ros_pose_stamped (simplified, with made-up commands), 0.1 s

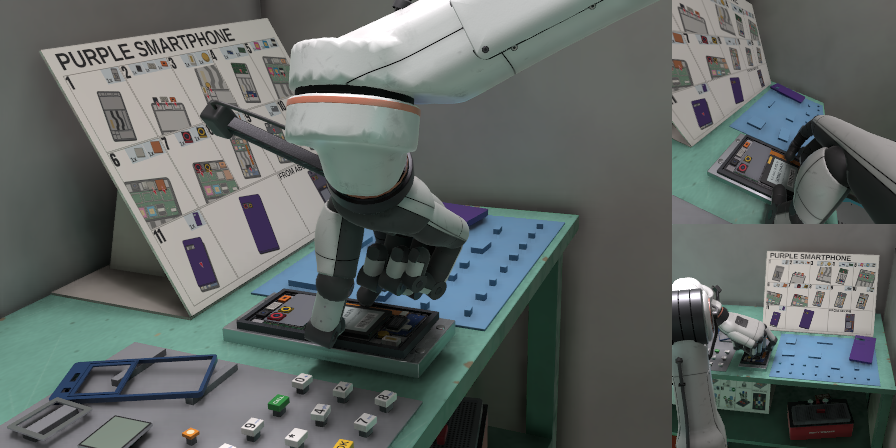R 614 43 782, 27 -5 -96, -1 -100 5, 29, tips 24 32 155, 24 100 157, 9 64 89, -15 60 79, -31 60 72. Base. Camera 281 654 1098, 47 -83 -30, -88 -47 -5
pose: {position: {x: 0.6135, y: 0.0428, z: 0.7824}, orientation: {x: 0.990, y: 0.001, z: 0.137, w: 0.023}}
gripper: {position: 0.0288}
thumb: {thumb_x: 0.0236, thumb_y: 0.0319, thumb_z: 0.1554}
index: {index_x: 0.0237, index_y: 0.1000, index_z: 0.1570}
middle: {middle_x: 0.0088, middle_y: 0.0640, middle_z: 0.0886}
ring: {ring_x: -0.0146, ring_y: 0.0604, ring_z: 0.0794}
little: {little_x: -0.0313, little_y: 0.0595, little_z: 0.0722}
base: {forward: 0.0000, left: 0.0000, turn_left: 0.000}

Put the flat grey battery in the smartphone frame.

pose: {position: {x: 0.6133, y: 0.0422, z: 0.7806}, orientation: {x: 0.990, y: 0.000, z: 0.136, w: 0.025}}
gripper: {position: 0.0134}
thumb: {thumb_x: 0.0238, thumb_y: 0.0372, thumb_z: 0.1546}
index: {index_x: 0.0240, index_y: 0.0961, index_z: 0.1558}
middle: {middle_x: 0.0089, middle_y: 0.0636, middle_z: 0.0891}
ring: {ring_x: -0.0145, ring_y: 0.0602, ring_z: 0.0794}
little: {little_x: -0.0304, little_y: 0.0591, little_z: 0.0725}
base: {forward: -0.0001, left: 0.0000, turn_left: 0.000}
